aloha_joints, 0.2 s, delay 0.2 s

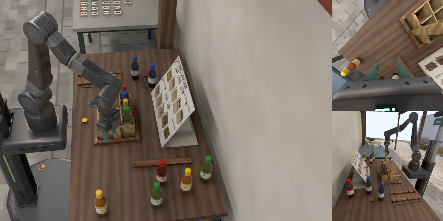R joints 31 24 91 1 66 3, 399 -277 259, 0 1 -100, 56 83 1, 50. Torso joints 484. Base. Camera 438 -1366 1500, 13 69 -71, 99 -14 4
[0.541, 0.414, 1.586, 0.013, 1.145, 0.049, 0.45, 0.484, 0.000, 0.000, 0.000]

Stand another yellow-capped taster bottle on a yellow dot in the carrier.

[0.750, 0.531, 1.441, 0.003, 1.171, -0.156, 0.45, 0.484, 0.000, 0.000, 0.000]
